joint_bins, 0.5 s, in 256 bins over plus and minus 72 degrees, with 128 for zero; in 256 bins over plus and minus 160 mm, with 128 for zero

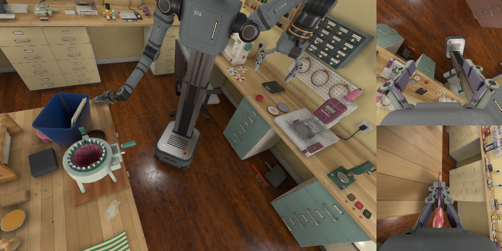R joints -2 16 67 -47 -68 -133, 396 -530 899, 9 -85 -52, -49 -50 72, 1. L joints 5 147 109 146 -79 10, 401 338 1443, 0 0 -100, 0 -100 0, 106. Torso joints 939. Camera 1027 166 1756, -64 -7 -77, -32 93 18

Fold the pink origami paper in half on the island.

128 128 128 128 128 128 54 128 128 128 128 128 128 255 128
